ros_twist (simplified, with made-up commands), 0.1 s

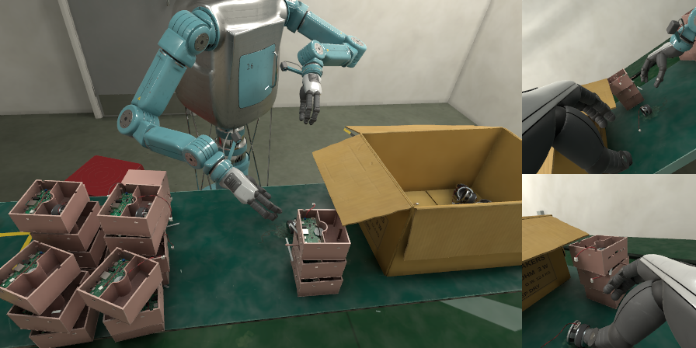R 492 -388 114, 49 56 -66, 81 -58 11, 55, tips 15 12 124, 21 81 125, 4 82 125. L 403 -96 209, 13 -36 -92, -69 64 -35, 48, tips 15 -16 124, 21 -78 126, 4 -79 125. Camera 815 -886 671, -46 64 -62, 79 61 3

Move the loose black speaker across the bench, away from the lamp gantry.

right_twist: {linear: {x: 0.029, y: 0.022, z: -0.131}, angular: {x: -0.27, y: -0.12, z: 0.04}}
right_gripper: {position: 0.055}
right_thumb: {thumb_x: 0.000, thumb_y: 0.000, thumb_z: 0.000}
right_index: {index_x: 0.000, index_y: 0.000, index_z: 0.000}
right_middle: {middle_x: 0.000, middle_y: 0.000, middle_z: 0.000}
left_twist: {linear: {x: -0.007, y: 0.000, z: -0.079}, angular: {x: 0.18, y: 0.01, z: -0.12}}
left_gripper: {position: 0.050}
left_thumb: {thumb_x: 0.000, thumb_y: 0.000, thumb_z: 0.000}
left_index: {index_x: 0.000, index_y: 0.000, index_z: 0.000}
left_middle: {middle_x: 0.000, middle_y: 0.000, middle_z: 0.000}
